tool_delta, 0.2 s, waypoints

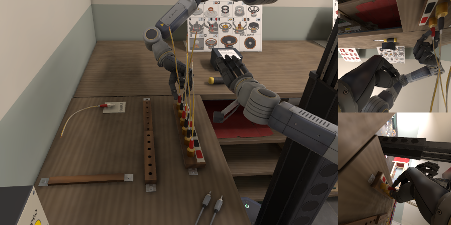R 51 429 739, -7 62 -78, 100 0 -9, 0, tips 14 35 124, 16 57 125, 7 44 69, -10 40 60, -21 40 54. L 162 297 727, -46 -46 76, -39 -66 -64, 0, tips 15 -41 123, 22 -51 126, 4 -50 125, -12 -51 122, -27 -53 109. Base. Camera 493, 2 56 83, 100 -3 0

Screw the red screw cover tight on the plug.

R500501500541500532501t502507497i502493497m500500498r500501498l500500498 L500500500500500500500t500498499i499503499m500501500r500500500l500500500 B500500500
